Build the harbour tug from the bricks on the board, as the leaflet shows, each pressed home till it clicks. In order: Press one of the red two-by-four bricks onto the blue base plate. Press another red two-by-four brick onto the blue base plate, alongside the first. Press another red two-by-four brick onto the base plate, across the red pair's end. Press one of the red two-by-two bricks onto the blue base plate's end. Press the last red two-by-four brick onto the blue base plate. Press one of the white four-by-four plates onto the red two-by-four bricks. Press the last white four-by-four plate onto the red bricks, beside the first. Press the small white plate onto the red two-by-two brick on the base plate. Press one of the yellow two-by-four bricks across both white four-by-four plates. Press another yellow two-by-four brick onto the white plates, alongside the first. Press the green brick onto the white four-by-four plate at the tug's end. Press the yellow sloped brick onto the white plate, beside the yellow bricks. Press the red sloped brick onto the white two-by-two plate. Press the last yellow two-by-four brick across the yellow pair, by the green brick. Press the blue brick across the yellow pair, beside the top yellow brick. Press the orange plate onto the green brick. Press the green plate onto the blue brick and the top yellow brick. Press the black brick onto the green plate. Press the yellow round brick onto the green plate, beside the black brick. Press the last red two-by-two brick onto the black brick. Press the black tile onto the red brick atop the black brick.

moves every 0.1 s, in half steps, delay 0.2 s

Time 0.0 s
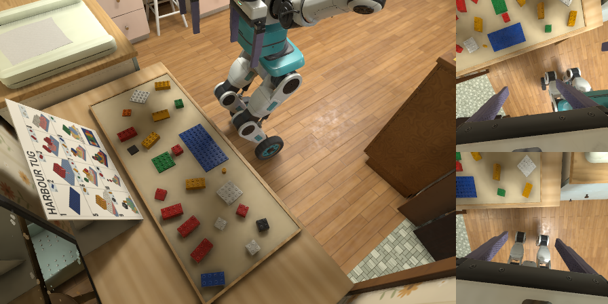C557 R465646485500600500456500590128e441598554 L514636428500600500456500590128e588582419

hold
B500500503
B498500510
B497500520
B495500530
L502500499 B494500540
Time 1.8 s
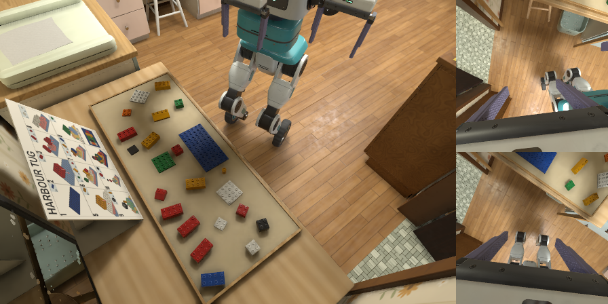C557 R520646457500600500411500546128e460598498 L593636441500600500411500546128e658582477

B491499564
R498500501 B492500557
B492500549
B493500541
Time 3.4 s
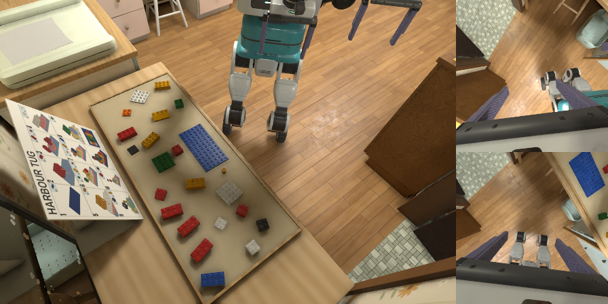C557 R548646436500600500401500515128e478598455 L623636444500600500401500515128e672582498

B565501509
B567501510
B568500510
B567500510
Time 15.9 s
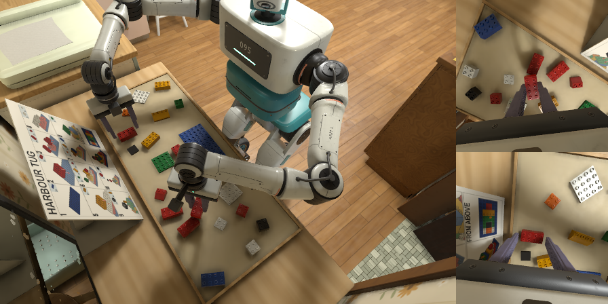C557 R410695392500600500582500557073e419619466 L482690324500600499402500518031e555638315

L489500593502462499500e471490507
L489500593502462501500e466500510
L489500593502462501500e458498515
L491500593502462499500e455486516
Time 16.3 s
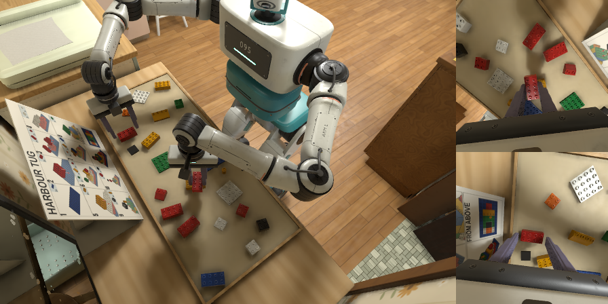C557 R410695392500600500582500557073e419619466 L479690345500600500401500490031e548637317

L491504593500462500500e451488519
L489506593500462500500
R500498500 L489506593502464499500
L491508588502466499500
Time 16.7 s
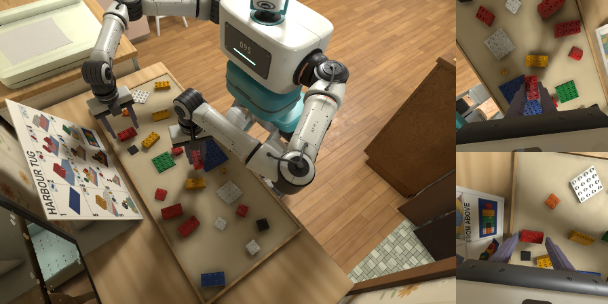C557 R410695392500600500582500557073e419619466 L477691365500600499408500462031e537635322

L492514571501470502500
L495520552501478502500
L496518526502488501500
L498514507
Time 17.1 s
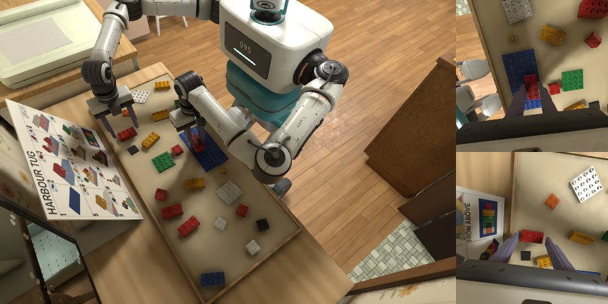C557 R410695392500600500582500557073e419619466 L475694381500600499418499443031e527637328

L500510500
L500508500
L500506500
hold
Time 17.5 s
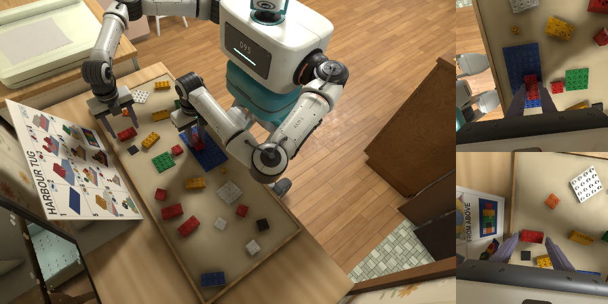C557 R410695392500600500582500557073e419619466 L475696382499600500419500441031e527639328

hold
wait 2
R500508500 L499504498
R501516502 L501506498
R501520502 L502506499
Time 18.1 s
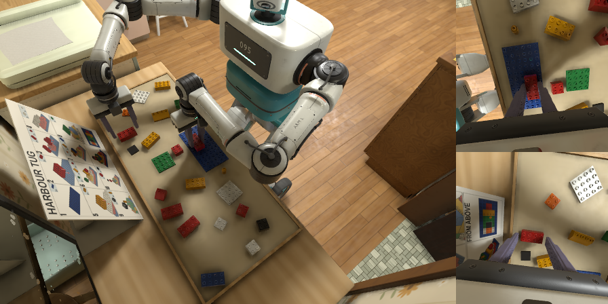C557 R410696392500600500582500557073e419619466 L475697382499600500419500441031e527639328

R498518501 L500506500
R500516500 L501504498
R500512500500500500460
R499506498500500500460 L502502499
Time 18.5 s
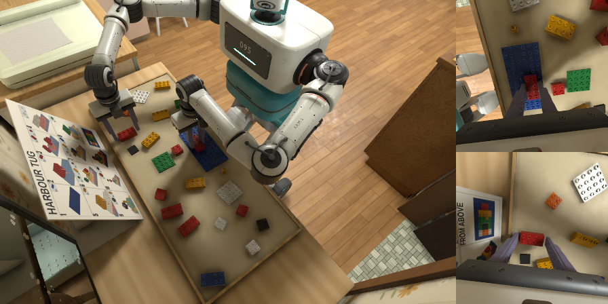C557 R410699392500600500582500557073e419621466 L475698382499600500419500441031e527640328

R499500498500500500460 L501502504
L499502502
R500500500500500500460 L496502501
R500500500500500500490
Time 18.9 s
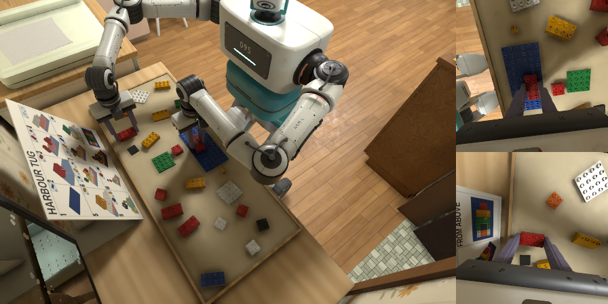C557 R410700392500600500582500557063e419622466 L476698382499600500419499441031e527640328

R500500500500500500490 L498506501
R500500500500500500490 L500518500
L500528500
L500530500
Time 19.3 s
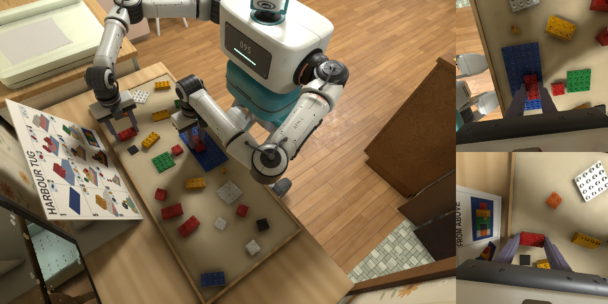C557 R411700392500600500582500557063e419622466 L475698382499600500419500441031e527640328

hold
L500516500
L500506500
L500502500
hold
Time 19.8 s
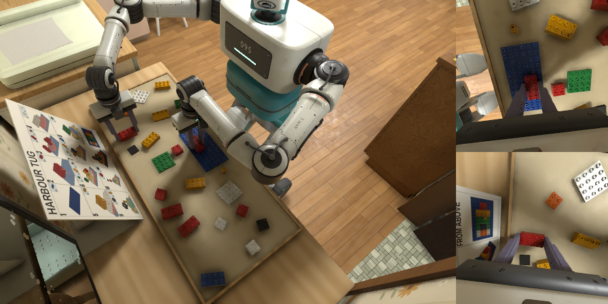C557 R410700392500600500582500557063e419622466 L475699382499600500419499441031e528640328

hold
L500502500499500498510
hold
hold
hold
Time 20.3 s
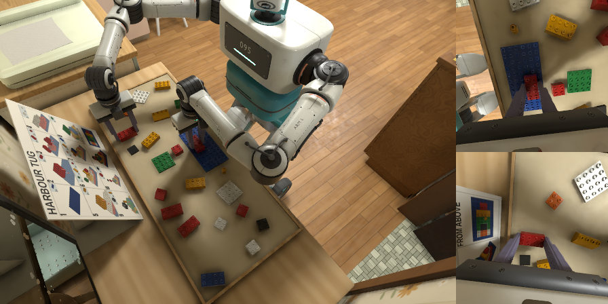C557 R410700392500600500582500557063e419622466 L475699382499600500419500441031e527640328

L500490500
L500470500
L499460490
L500466473500498500500
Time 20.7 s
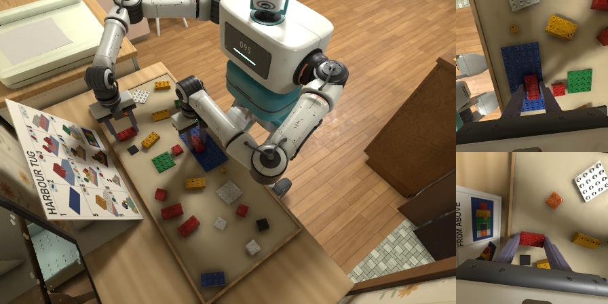C557 R410700392500600500582500557063e419622466 L475698382500600500419500441041e527640328

R500490500 L500478444500496500500
R500472500 L498488417500496500500
R510458499500492500500 L499496402500494500533
R525458499500478500500 L500500398500494500500
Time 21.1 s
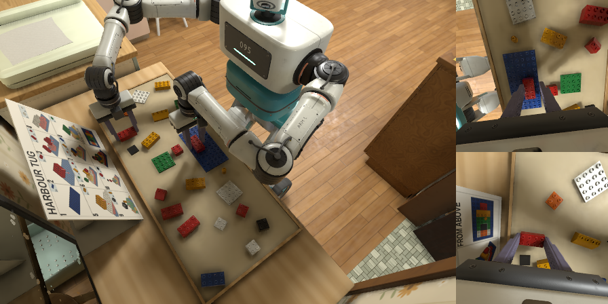C557 R410700392500600500582500557063e419621466 L475691375500600500420500440041e530636325

R547468496500462500500 L500500396500494500500
R576480496502450499500 L500502396500494500500
R594488494502442499500 L500502396498494501500
R600492493499440498500 L500502396498494501500
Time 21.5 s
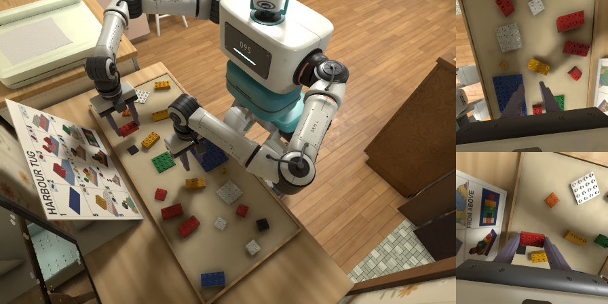C557 R418691391499600500568501573063e419617466 L475691350500600501423500436059e544635318

R600496493499440498500e508488477 L499500394498494501500
R600498493501438498500 L499502394498494501500
R600498493502438499500 L499504400498494501500
R600496493501440498500 L499506408498494501500
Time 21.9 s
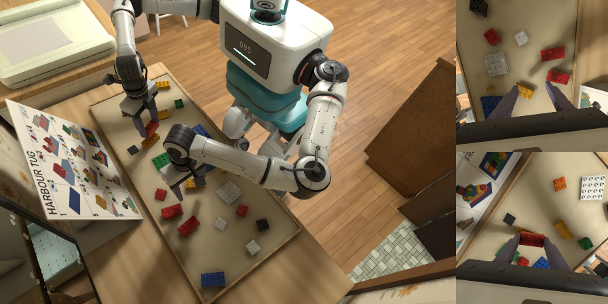C557 R440689390499600500528501596063e421615461 L475691327500600501426500433074e549634316

R601496494501440498500 L498510425498496501500
R601498494499438498500 L498518451
R598502493500440500500 L499518475498498501500
R592504493500444500500 L500512492
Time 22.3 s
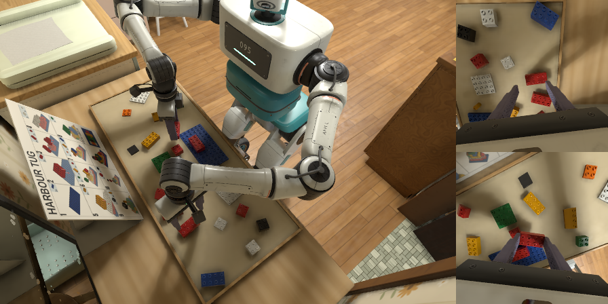C557 R462688389500600500481500598063e424614451 L475693309500600501428500430074e549634316

R576512496499454498500
R551522497499468498500 L500502500500500500500
R529528498499482498500
R512530498
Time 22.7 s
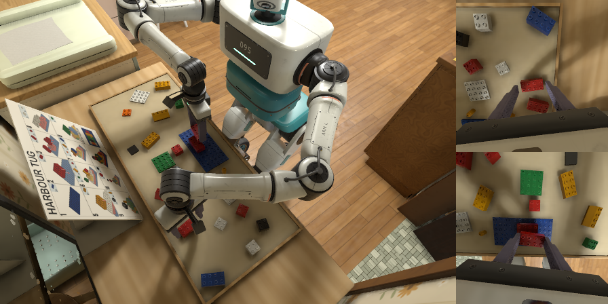C557 R479690388499600500448500585063e429615443 L475695307500600500429500430074e549635316

R502524499
R498514501
R500508500
R500504500
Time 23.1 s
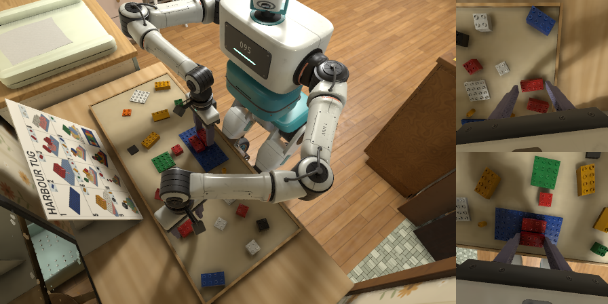C557 R483695387500600500441500581063e430619440 L475695307500600500429500430074e549635316

hold
hold
R500502500
hold
hold
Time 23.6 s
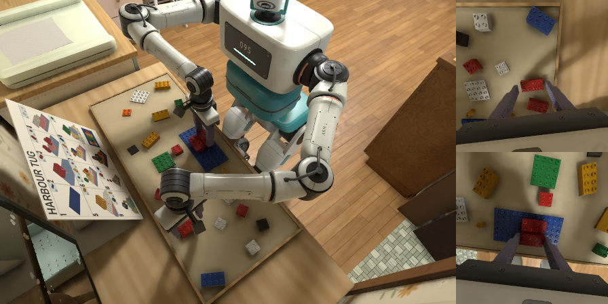C557 R483696387500600500441500581063e430619440 L475695307500600500429500430074e549635316

hold
R497502497 L500508500
R494506495 L498516501
R495508497 L500520500
R498506499 L500518500
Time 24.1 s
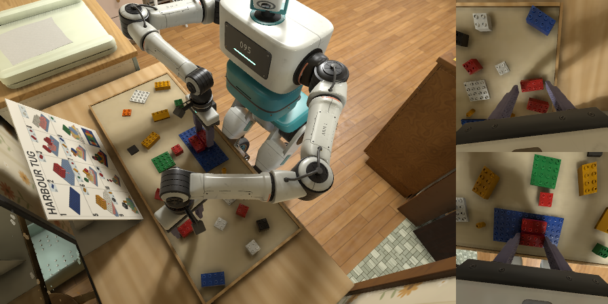C557 R482697387500600500441500581063e430619440 L475696307500600500429500430074e549635316

R502504499 L500514500
R502502501 L500510500500502500460
R500502500 L500506500500502500460
R496502501 L499502498500500500460
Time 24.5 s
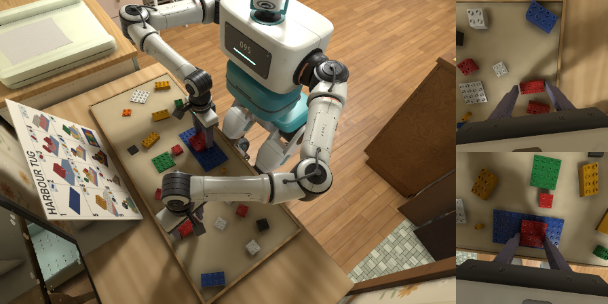C557 R482698387500600500441500581063e430620440 L475700307500600500429500430074e549637316

R498502499
R501504496 L500500500
R501504498
R499506498
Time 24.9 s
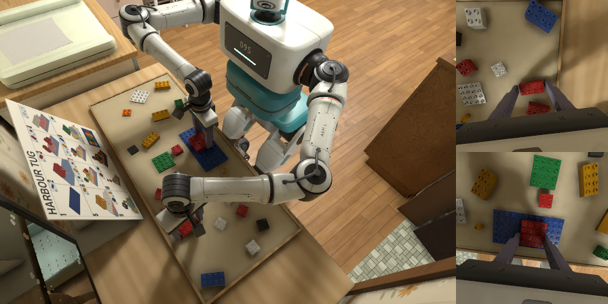C557 R482698387500600500441500581063e430620440 L475700307500600500428500430074e549637316

R500518500 L500500500500500500460
R500530500e503510495 L500500500500500500490
R500530500e503508495 L499502498500500500490
L499504498500500500490
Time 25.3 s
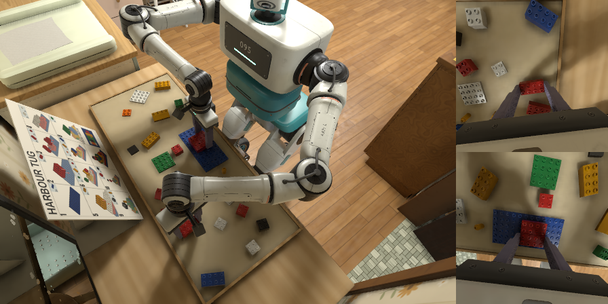C557 R482698387500600500441500581063e430620440 L475700307500600500428500430063e549637316

R500516500
R500506500
R500504500
hold
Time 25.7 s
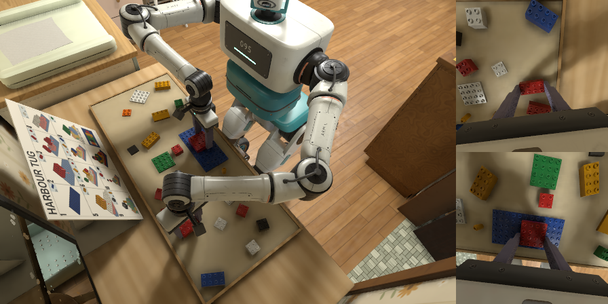C557 R482699387500600500441500581063e430620440 L475700307500600500428500430063e550637316

L499500498
hold
hold
hold
R500504500500500500510
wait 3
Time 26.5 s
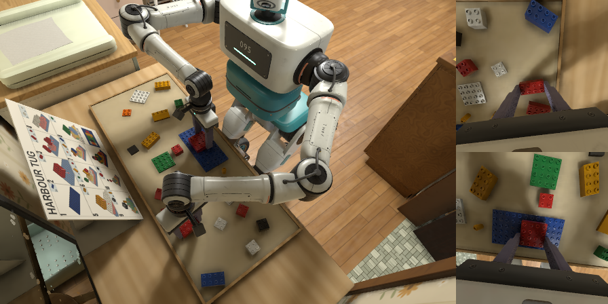C557 R482699387500600500441500581063e430620440 L475700307500600500428500430063e550637316

hold
hold
R500488500
R500470500
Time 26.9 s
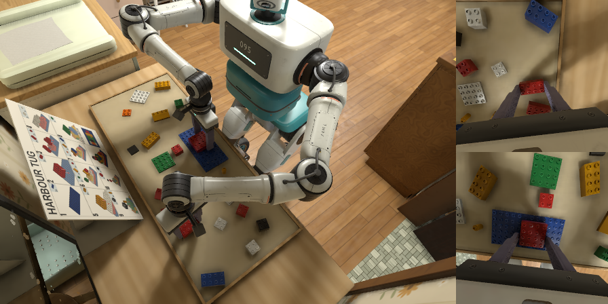C557 R482699387500600500441500581073e430620440 L475700307500600500428500430063e550637316

R492462502500510500500
R477466507500528500500
R458474513502546499500 L500490500
R441486520502558499500 L500470500
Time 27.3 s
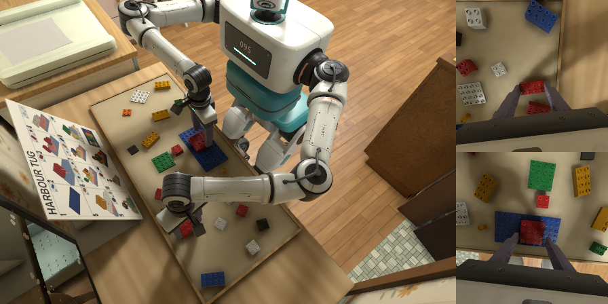C557 R481693387500600500446500584073e430617441 L475700307500600500428500430063e550637316

R432494525500564500469 L500458506
R430500525500566500500 L502456514500502500500
R430500523500566500500 L506466534
R428500524501566502500e483490555 L510480560502504499500
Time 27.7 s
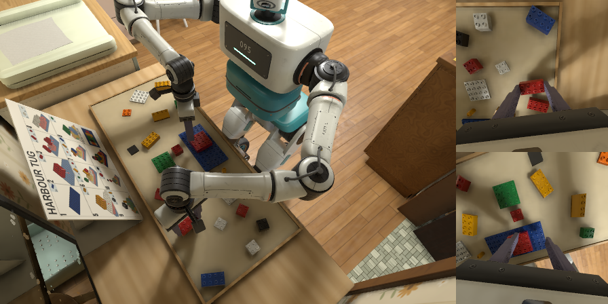C557 R466690392500600500494500600073e423615454 L475692308499600500428499431063e550634316

R428500524501566502500 L514492581501506498500
R430500523500566500500 L516496593500506500500
R430500525500566500500 L516498600502506499500
R432500525501564502500 L518498601502506499500
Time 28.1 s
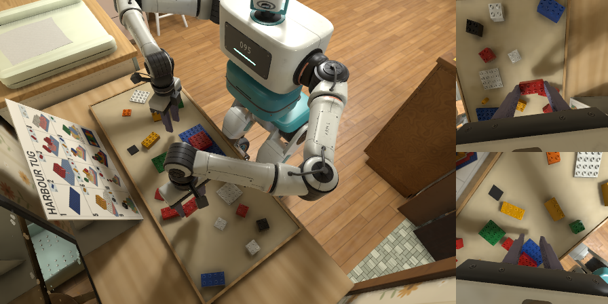C557 R450690397500600500544500590042e420614466 L478689325499600499425499433063e552634315

R441500520501554502500 L516498602502506499500
R457500515500540500500 L516498600502506499500
R474500510500524500500 L516498600501506498500
R489502503 L516498602501506498500
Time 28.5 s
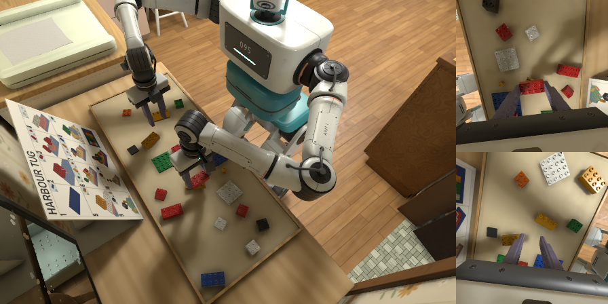C557 R437690402500600500576500565042e418615474 L481689347499600499423499437063e549635316

L516498595502506499500
L516498587502506499500
L513508569
R500500500500500500500 L507524544502502499500
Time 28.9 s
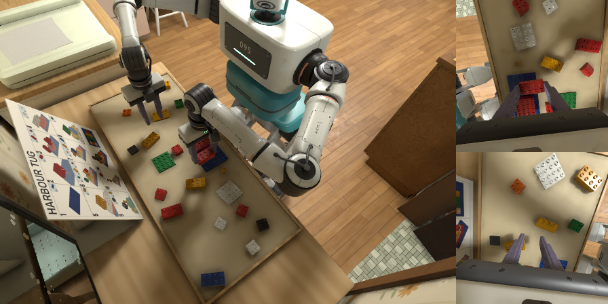C557 R436691402500600500579500562042e418615475 L484688365500600499420499440063e543635319

L503532522
L500532508
L499524502
L499516498
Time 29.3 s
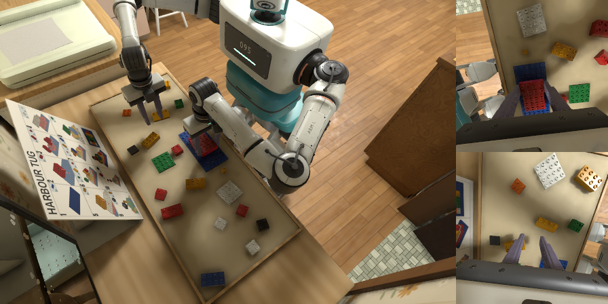C557 R436691402500600500579500562042e418615475 L486694374500600500419500441063e538639321

L499508498
hold
hold
L500500500
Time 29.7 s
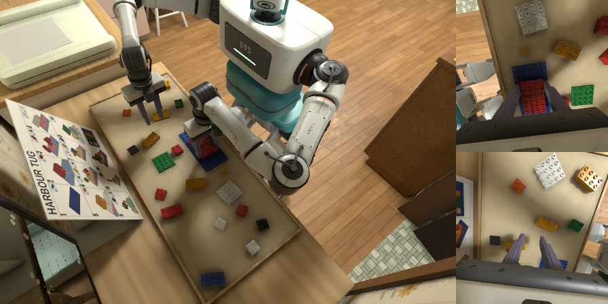C557 R436691402500600500579500562042e418615475 L486697374500600500419500441063e539640321

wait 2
L499504502
L497506505
L497506505498502501500
L501504502
L501502498500500500500
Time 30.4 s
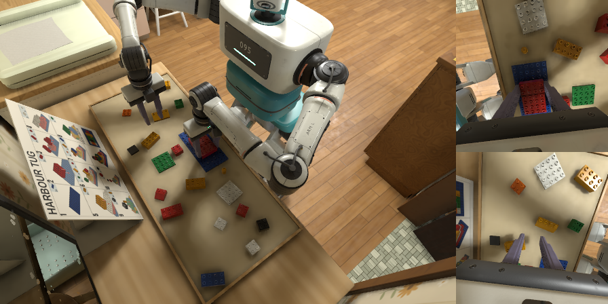C557 R436691402500600500579500562042e418615475 L485698375500600500419500442063e538640322

L503502497
L502502499
L501502504
L497502503
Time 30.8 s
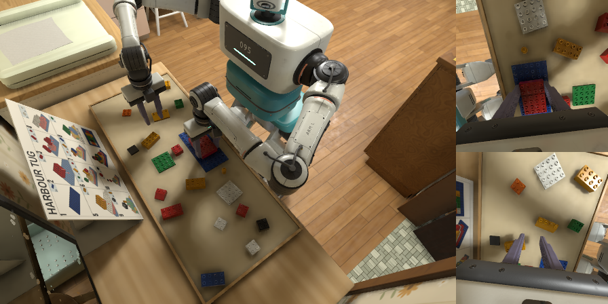C557 R436691402500600500579500562042e418615475 L486698374500600500419500442063e538640321

L496502501
L498504499
R500500500 L500506500
L500518500
